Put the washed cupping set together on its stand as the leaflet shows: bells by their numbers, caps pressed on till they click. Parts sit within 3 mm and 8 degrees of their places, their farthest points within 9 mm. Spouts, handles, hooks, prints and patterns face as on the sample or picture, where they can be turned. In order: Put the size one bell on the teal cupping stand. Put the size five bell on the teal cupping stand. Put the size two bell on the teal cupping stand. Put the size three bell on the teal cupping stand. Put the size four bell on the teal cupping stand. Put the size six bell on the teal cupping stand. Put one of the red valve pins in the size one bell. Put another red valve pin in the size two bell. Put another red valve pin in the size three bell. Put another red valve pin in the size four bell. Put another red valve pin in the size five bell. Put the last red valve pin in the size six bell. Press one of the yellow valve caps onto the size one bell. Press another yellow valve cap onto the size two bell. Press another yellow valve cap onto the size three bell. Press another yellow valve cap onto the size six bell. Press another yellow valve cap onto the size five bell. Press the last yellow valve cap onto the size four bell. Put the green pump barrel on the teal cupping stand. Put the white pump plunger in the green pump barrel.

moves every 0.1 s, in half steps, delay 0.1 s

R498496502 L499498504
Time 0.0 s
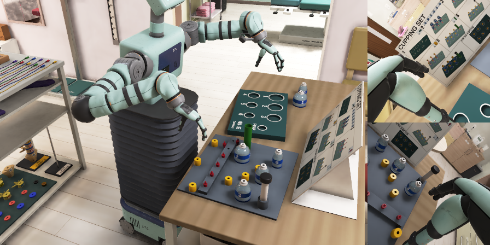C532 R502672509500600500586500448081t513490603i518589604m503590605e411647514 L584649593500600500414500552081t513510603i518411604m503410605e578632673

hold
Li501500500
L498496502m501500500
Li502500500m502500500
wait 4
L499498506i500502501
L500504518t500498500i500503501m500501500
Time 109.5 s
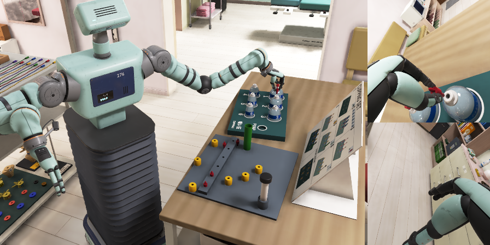C532 R400672449500600500559500419081t513490603i518589604m503590605e317647489 L609698638507600500402507481003t513473605i513451605m506463554e519691643

L500502500500500502500
hold
hold
hold
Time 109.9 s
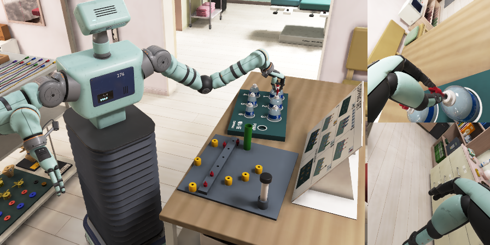C532 R400672449500600500559500419081t513490603i518589604m503590605e317647489 L609699638505600500402505481003t513473605i513451605m506463554e520691642

hold
hold
L496496501
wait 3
L498500500
L498504500
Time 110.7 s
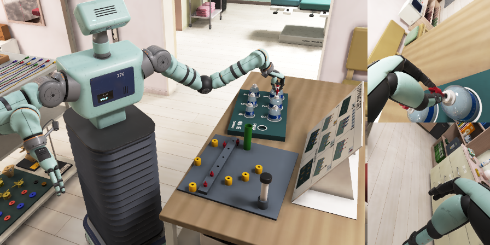C532 R400672449500600500559500419081t513490603i518589604m503590605e317647489 L609699638505600500402505481003t513473605i513451605m506463554e519691642

L498506500
L498506500
hold
hold
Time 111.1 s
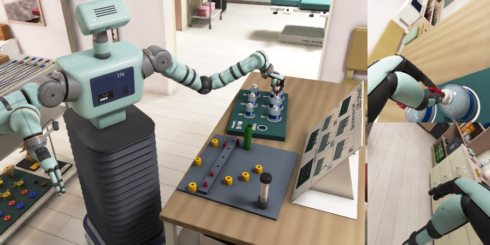C532 R400672449500600500559500419081t513490603i518589604m503590605e317647489 L609701637505600500402505481003t513473605i513451605m506463554e519691642

hold
L498502502
L498508502
L498510500
L498510500
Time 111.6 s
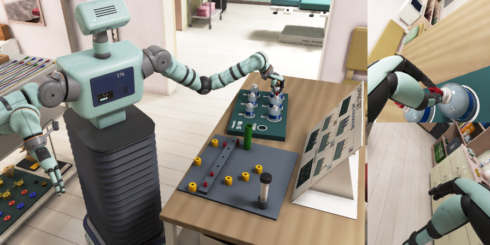C532 R400672449500600500559500419081t513490603i518589604m503590605e317647489 L609702638505600501402505481003t513473605i513451605m506463554e518692642

hold
hold
Li502509497m500499499
L498498500
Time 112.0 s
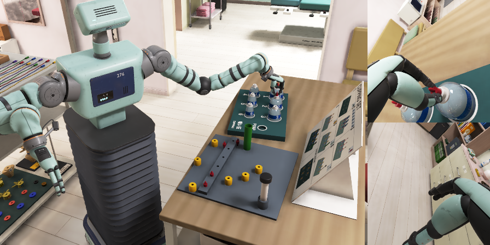C532 R400672449500600500559500419081t513490603i518589604m503590605e317647489 L609704638505600500402505481003t513473605i513451605m506463554e518692642

hold
hold
Lt501494498i500505498
Lt500501500i499500500
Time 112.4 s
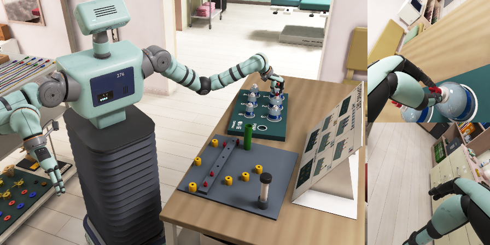C532 R400672449500600500559500419081t513490603i518589604m503590605e317647489 L609704637505600500402505481004t513472604i514450605m506462553e518692642

Li500499500
Lt500502500i500499500
Lt500502500i500498500
Lt500503500i500497500
Lt500505500i500494500m500500502
Lt500504500m500502504
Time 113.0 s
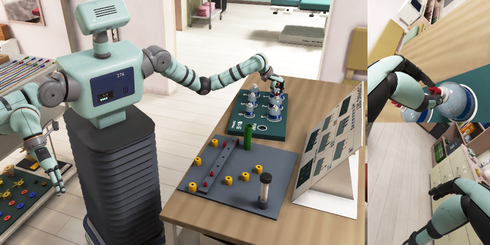C532 R400672449500600500559500419081t513490603i518589604m503590605e317647489 L609704637505600500402505481008t513476605i513447605m506462553e518692642

Lm500500505
Li499499500m500500505
L498486500m500500505
L498470500m500500502
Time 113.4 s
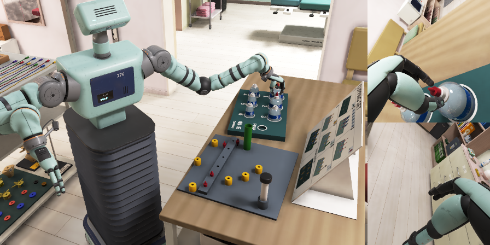C532 R400672449500600500559500419081t513490603i518589604m503590605e317647489 L609704637505600500402505481014t513479605i513442605m506463558e518692642

L490460492500502500500i500499500m500500502
L478458474
L464464452500506500500
L450472430500512500500m500500501e492522479
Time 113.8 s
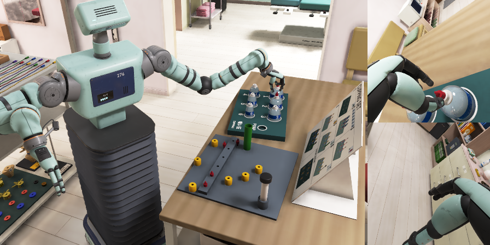C532 R400672449500600500559500419081t513490603i518589604m503590605e317647489 L607697635505600500402505482015t513479605i513441605m506463561e519692641

L441480416500516500500
L435488411500518502500
L435492409498520502500
L435494409498522502500
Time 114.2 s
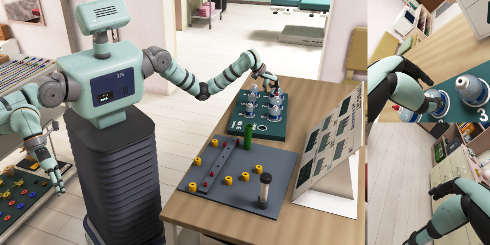C532 R400672449500600500559500419081t513490603i518589604m503590605e317647489 L595693618506600501400506493015t513479605i513441606m506463562e516698635

L435496409498522502500
L435496409498522502500
L435496409500520502500
L435496409500520500500
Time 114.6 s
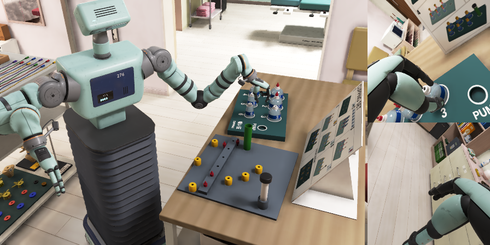C532 R400672449500600500559500419081t513490603i518589604m503590605e317647489 L581692598505600499401505509015t513479605i513441606m506463562e513704626

L435496409498522500500
L435496409498522502500
L435496409500522502500e482510438
L435496409500522502500e480508439
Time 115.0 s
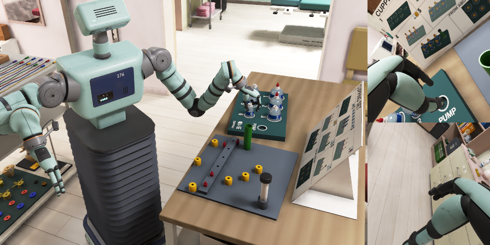C532 R400672449500600500559500419081t513490603i518589604m503590605e317647489 L567692578506600499403506524015t513479605i513441606m506463562e509708613

L435496409498520502500e477506437
L435496411498520502500
L435496411498522502500
L435496411500522500500
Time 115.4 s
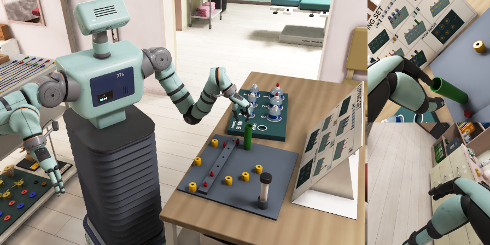C532 R399672449500600500559500419081t513490603i518589604m503590605e317647489 L552691558505600498408505538015t513479605i513441606m506463562e503709600

L437496410500520500500e484496452
L438496412498520502500e489492457
L438498412498522502500e493490465
L438506412498522500500e508488480
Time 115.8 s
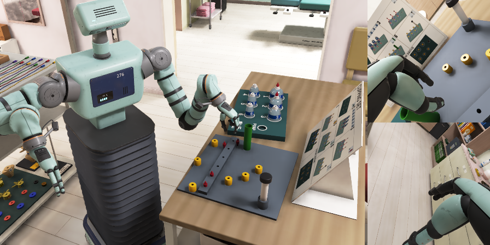C532 R399672449500600500559500419081t513490603i518589604m503590605e317647489 L538691537504600498415505552015t513479605i513441606m506463562e499708588

L441520418498520500500e522488500
L447538427498520502500e529490513
L458554443498516502500
L472566463498512502500
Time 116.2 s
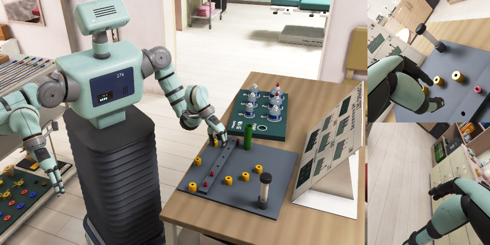C532 R399672449500600500559500419081t513490603i518589604m503590605e317647489 L525696519504600498424504565015t513479605i513441606m506463562e502706586

L486562480498508502500
L497546495498504500500
L500528502498502500500
hold
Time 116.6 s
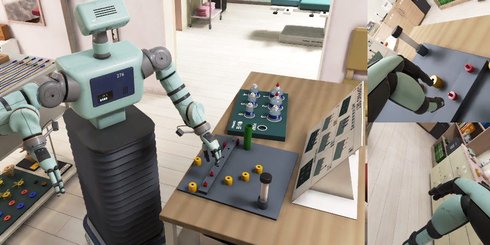C532 R399672449500600500559500419081t513490603i518589604m503590605e317647489 L520709513504600498428504569015t513479605i513441606m506463562e505707592

hold
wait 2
L501498504
L503498504
L503498504
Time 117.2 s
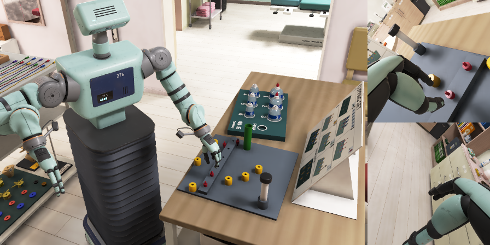C532 R399672449500600500559500419081t513490603i518589604m503590605e317647489 L520710513503600497428504570015t513479605i513441606m506463562e505707594

hold
L501498504
hold
L500500502
L499512496
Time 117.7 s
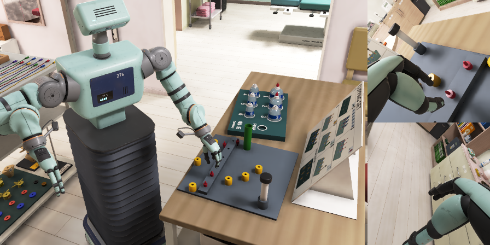C532 R399672449500600500559500419081t513490603i518589604m503590605e317647489 L521710513503600497428504570015t513479605i513441606m506463562e505707594

L498526492
L499530494
L502530498
L500526500e509498513
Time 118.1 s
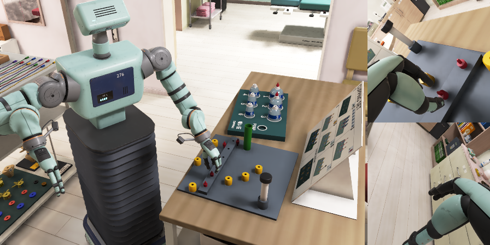C532 R399672449500600500559500419081t513490603i518589604m503590605e317647489 L521716511503600497428504570015t513479605i513441606m506463562e505707595

L500520502
hold
L500500502
hold
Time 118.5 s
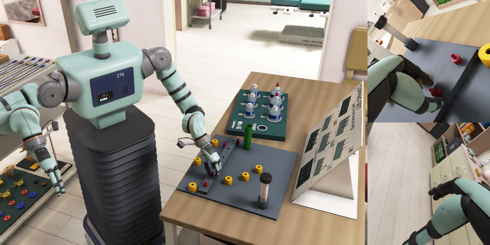C532 R399672449500600500559500419081t513490603i518589604m503590605e317647489 L521720511503600497428504570015t513479605i513441606m506463562e506707597

Lt500495500i500506500
hold
Lt500495500i500506500
Lt500495500i501506500
Lt500495500i501506500
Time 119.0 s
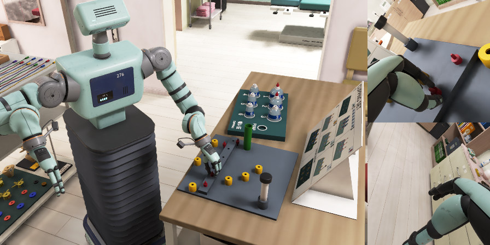C532 R399672449500600500559500419081t513490603i518589604m503590605e317647489 L521720511503600497428504570007t513474605i513447606m506463562e506707597

Lt500497500
Lt500496498i500505498
Lt501492497i501508497m500501498
Lt501488496i502511496m500500497
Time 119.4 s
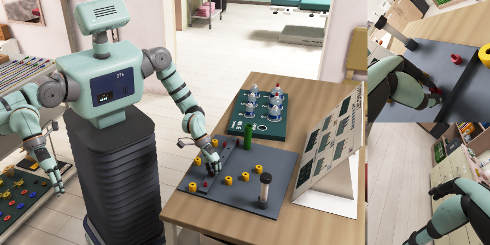C532 R399672449500600500559500419081t513490603i518589604m503590605e317647489 L521720511503600497428504570004t513473605i513450606m506463562e506707597

hold
Lm500500497
hold
Li501511496m500500497
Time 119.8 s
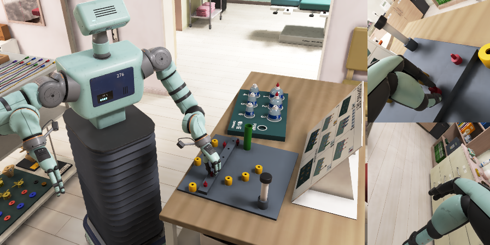C532 R399672449500600500559500419081t513490603i518589604m503590605e317647489 L521720511503600497428504570003t513472604i514450606m506463558e506707597

hold
hold
L500484502m500500498
L501468504
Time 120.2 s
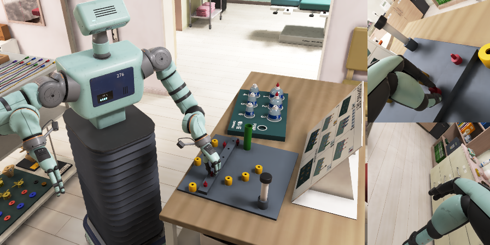C532 R399672449500600500559500419081t513490603i518589604m503590605e317647489 L521720511503600497428504570003t513473604i513451605m506463556e506707597

L501450504
L503434505500498500500m500500498
L512418518500492500500
L520410531500488498500e488492458
